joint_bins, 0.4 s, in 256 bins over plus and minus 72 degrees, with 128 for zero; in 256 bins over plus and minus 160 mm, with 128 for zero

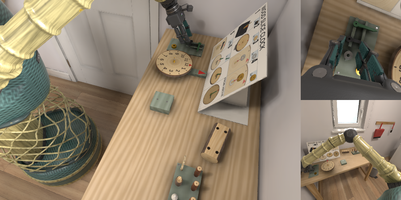R joints 124 4 41 84 103 59 -77, 899 -1 46, 40 -28 -87, -58 -82 0, 38. Torso joints 473. Base. Camera 497 -782 687, 15 57 -81, 96 -28 -3

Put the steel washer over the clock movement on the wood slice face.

127 128 128 128 128 128 128 0 128 128 128 128
